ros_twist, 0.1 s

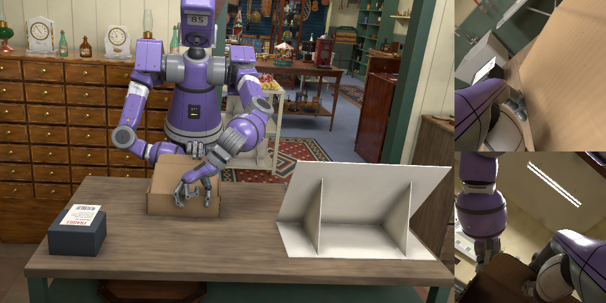R 455 22 126, 100 -2 -6, 6 -1 100, 0, tips 15 43 123, 25 55 127, 6 56 126, -10 43 55. L 642 18 55, 12 1 -99, -10 100 0, 58, tips 11 -11 124, 22 -84 125, 7 -83 125, -10 -41 63. Base. Camera 1776 22 630, -94 7 -33, 5 100 7

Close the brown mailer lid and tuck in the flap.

right_twist: {linear: {x: -0.008, y: -0.005, z: -0.029}, angular: {x: 0.01, y: 0.22, z: -0.01}}
right_gripper: {position: 0.000}
right_thumb: {thumb_x: 0.000, thumb_y: 0.000, thumb_z: 0.000}
right_index: {index_x: 0.000, index_y: 0.000, index_z: 0.000}
right_middle: {middle_x: 0.000, middle_y: 0.000, middle_z: 0.000}
right_ring: {ring_x: 0.000, ring_y: 0.000, ring_z: 0.000}
left_twist: {linear: {x: 0.000, y: 0.000, z: 0.000}, angular: {x: 0.00, y: 0.00, z: 0.00}}
left_gripper: {position: 0.058}
left_thumb: {thumb_x: 0.000, thumb_y: 0.000, thumb_z: 0.000}
left_index: {index_x: 0.000, index_y: 0.000, index_z: 0.000}
left_middle: {middle_x: 0.000, middle_y: 0.000, middle_z: 0.000}
left_ring: {ring_x: 0.000, ring_y: 0.000, ring_z: 0.000}
cmd_vel: {linear: {x: 0.000, y: 0.000}, angular: {z: 0.00}}
